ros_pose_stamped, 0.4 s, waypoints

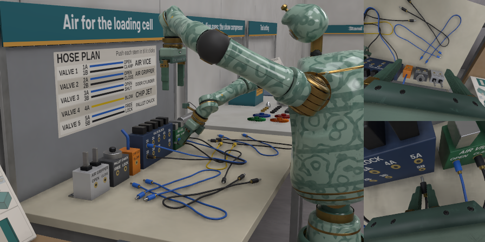R 651 -165 64, 57 1 -82, 1 -100 -1, 14. L 517 218 360, 0 0 -100, 0 100 0, 110. Base. Camera -88 1547 532, 39 -90 -20, -92 -40 0
right_pose: {position: {x: 0.6510, y: -0.1651, z: 0.0640}, orientation: {x: -0.955, y: -0.003, z: -0.297, w: 0.006}}
right_gripper: {position: 0.0143}
left_pose: {position: {x: 0.5168, y: 0.2177, z: 0.3603}, orientation: {x: 0.000, y: -1.000, z: 0.000, w: 0.000}}
left_gripper: {position: 0.1100}
base: {forward: 0.0000, left: 0.0000, turn_left: 0.000}

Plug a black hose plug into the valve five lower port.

right_pose: {position: {x: 0.6567, y: -0.1679, z: 0.0534}, orientation: {x: -0.954, y: 0.004, z: -0.299, w: 0.000}}
right_gripper: {position: 0.0052}
left_pose: {position: {x: 0.5171, y: 0.2178, z: 0.3603}, orientation: {x: 0.000, y: -1.000, z: 0.000, w: 0.000}}
